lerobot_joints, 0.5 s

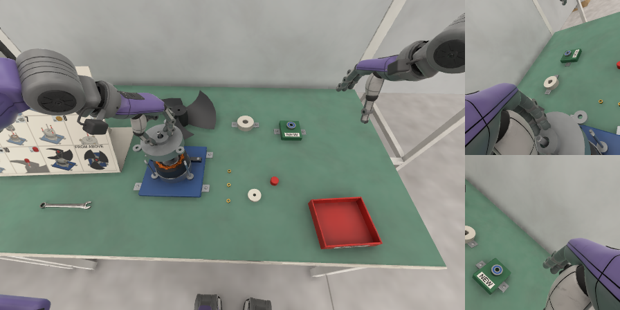R joints 101 66 -88 105 69 -56 33, 528 -265 209, 0 0 -100, 97 23 0, 96, tips 15 -12 123, 21 106 124, 4 106 125, -13 107 122. L joints 120 73 -119 126 70 -40 23, 415 207 169, 0 0 -100, -80 60 0, 30, tips 15 -24 124, 24 -69 125, 6 -70 125, -10 -42 56. Torso joints 504. Base. Head 4 55. Camera 114 6 537, 57 4 -82, 8 -100 0
{"right_j1.pos": 100.5, "right_j2.pos": 65.5, "right_j3.pos": -87.8, "right_j4.pos": 105.1, "right_j5.pos": 68.5, "right_j6.pos": -55.6, "right_j7.pos": 32.6, "right_grip.pos": 100, "right_thumb_x.pos": 15.0, "right_thumb_y.pos": -12.1, "right_thumb_z.pos": 123.0, "right_index_x.pos": 21.1, "right_index_y.pos": 105.7, "right_index_z.pos": 124.2, "right_middle_x.pos": 3.9, "right_middle_y.pos": 106.4, "right_middle_z.pos": 125.3, "right_ring_x.pos": -12.6, "right_ring_y.pos": 106.8, "right_ring_z.pos": 121.6, "left_j1.pos": 119.9, "left_j2.pos": 73.2, "left_j3.pos": -119.4, "left_j4.pos": 125.6, "left_j5.pos": 70.1, "left_j6.pos": -39.5, "left_j7.pos": 23.2, "left_grip.pos": 32, "left_thumb_x.pos": 15.0, "left_thumb_y.pos": -24.1, "left_thumb_z.pos": 124.2, "left_index_x.pos": 24.0, "left_index_y.pos": -69.0, "left_index_z.pos": 125.4, "left_middle_x.pos": 6.3, "left_middle_y.pos": -69.9, "left_middle_z.pos": 125.0, "left_ring_x.pos": -9.9, "left_ring_y.pos": -42.1, "left_ring_z.pos": 56.0, "t1.pos": 503.8, "forward.pos": 0.0, "left.pos": 0.0, "turn_left.pos": 0.0, "pan.pos": 4.3, "tilt.pos": 55.1}

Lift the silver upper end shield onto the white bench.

{"right_j1.pos": 100.6, "right_j2.pos": 65.6, "right_j3.pos": -87.7, "right_j4.pos": 105.2, "right_j5.pos": 68.5, "right_j6.pos": -55.7, "right_j7.pos": 32.6, "right_grip.pos": 100, "right_thumb_x.pos": 14.9, "right_thumb_y.pos": -12.0, "right_thumb_z.pos": 123.1, "right_index_x.pos": 21.1, "right_index_y.pos": 105.6, "right_index_z.pos": 124.2, "right_middle_x.pos": 3.9, "right_middle_y.pos": 106.3, "right_middle_z.pos": 125.3, "right_ring_x.pos": -12.6, "right_ring_y.pos": 106.7, "right_ring_z.pos": 121.6, "left_j1.pos": 130.0, "left_j2.pos": 74.5, "left_j3.pos": -117.3, "left_j4.pos": 127.0, "left_j5.pos": 81.9, "left_j6.pos": -47.5, "left_j7.pos": 18.7, "left_grip.pos": 16, "left_thumb_x.pos": 17.4, "left_thumb_y.pos": -49.2, "left_thumb_z.pos": 116.6, "left_index_x.pos": 22.0, "left_index_y.pos": -56.8, "left_index_z.pos": 122.0, "left_middle_x.pos": 6.0, "left_middle_y.pos": -58.5, "left_middle_z.pos": 121.2, "left_ring_x.pos": -9.9, "left_ring_y.pos": -41.7, "left_ring_z.pos": 56.4, "t1.pos": 503.2, "forward.pos": 0.0, "left.pos": -0.1, "turn_left.pos": 0.0, "pan.pos": 4.4, "tilt.pos": 55.1}
